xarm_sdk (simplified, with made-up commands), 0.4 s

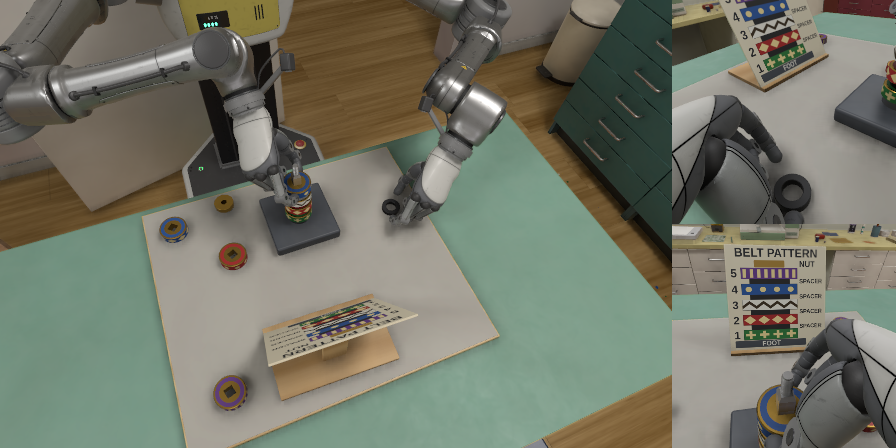R 623 1 949, 20 46 -86, 91 -42 -2, 31, tips 14 17 124, 17 80 124, 7 48 68, -11 47 60. L 656 184 849, -25 -44 -86, -87 50 0, 33, tips 14 -17 124, 16 -84 126, 7 -47 80, -11 -43 71. Base. Camera 1077 -111 1561, -49 20 -84, 34 94 3
right.set_servo_cartesian([623.5, 0.6, 949.3, -178.9, -30.2, 64.8])
right.set_gripper_position(254)
right.move_thumb(14.0, 17.0, 124.0)
right.move_index(16.5, 80.0, 124.2)
right.move_middle(6.9, 48.2, 67.7)
right.move_ring(-11.1, 47.1, 60.1)
left.set_servo_cartesian([655.9, 183.8, 848.6, -179.8, -30.1, -119.8])
left.set_gripper_position(267)
left.move_thumb(13.9, -16.8, 124.5)
left.move_index(16.2, -84.2, 125.6)
left.move_middle(7.0, -47.0, 80.1)
left.move_ring(-10.6, -43.3, 71.3)
base.move(0.0, 0.0, 0.0)

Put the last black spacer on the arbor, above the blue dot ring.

right.set_servo_cartesian([622.4, -1.3, 955.0, -178.8, -30.2, 64.7])
right.set_gripper_position(277)
right.move_thumb(13.3, 14.0, 127.8)
right.move_index(16.5, 84.0, 125.3)
right.move_middle(6.9, 48.2, 67.6)
right.move_ring(-11.0, 47.2, 60.1)
left.set_servo_cartesian([651.2, 176.9, 835.4, -179.7, -30.2, -119.8])
left.set_gripper_position(222)
left.move_thumb(14.7, -18.9, 122.4)
left.move_index(16.7, -77.3, 123.3)
left.move_middle(7.0, -47.1, 79.6)
left.move_ring(-10.6, -43.2, 70.8)
